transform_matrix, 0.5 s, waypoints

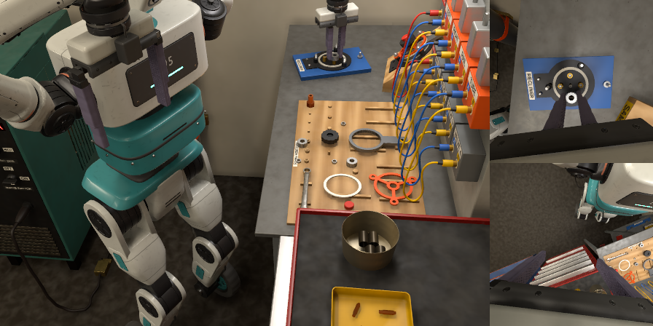R 330 -230 450, 0 0 -100, 0 100 0, 128. L 154 715 57, 0 0 -100, 60 80 0, 26. Base. Camera 944 -629 954, -51 55 -66, 77 63 -7
right matrix: -1.000 0.000 -0.001 0.330 0.000 1.000 -0.001 -0.230 0.001 -0.001 -1.000 0.450; gripper: 0.128
left matrix: -0.799 0.601 -0.003 0.154 0.601 0.799 0.002 0.715 0.003 0.000 -1.000 0.057; gripper: 0.026
base: 0.000 0.000 0.000

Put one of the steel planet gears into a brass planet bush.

right matrix: -1.000 0.000 0.000 0.330 0.000 1.000 -0.001 -0.230 0.000 -0.001 -1.000 0.450
left matrix: -0.799 0.601 -0.002 0.154 0.601 0.799 0.002 0.714 0.003 0.000 -1.000 0.051; gripper: 0.015
